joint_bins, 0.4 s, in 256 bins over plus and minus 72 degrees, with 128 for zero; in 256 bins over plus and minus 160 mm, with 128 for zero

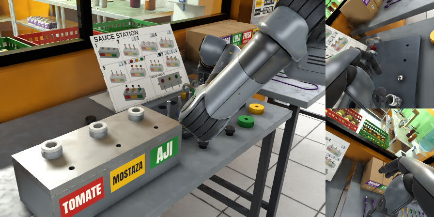R joints 12 79 31 132 74 -113 57, 432 -396 466, -1 0 -100, 90 -43 -1, 96, tips 17 -13 122, 29 106 123, 6 107 125, -18 107 121. L joints 28 27 -62 118 24 -69 23, 421 -88 88, 0 1 -100, -56 83 1, 15, tips 18 -24 108, 26 -68 109, 6 -43 74, -13 -40 66. Torso joints 690. Base. Camera -67 907 543, 51 -74 -43, -82 -58 3

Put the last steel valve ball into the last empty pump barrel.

128 128 128 128 128 128 128 255 128 128 128 128 128 128 128 128 128 128 128 128 130 120 123 121 126 129 129 41 128 128 128 128 128 128 128 128 128 128 128 128 128 128 128 128
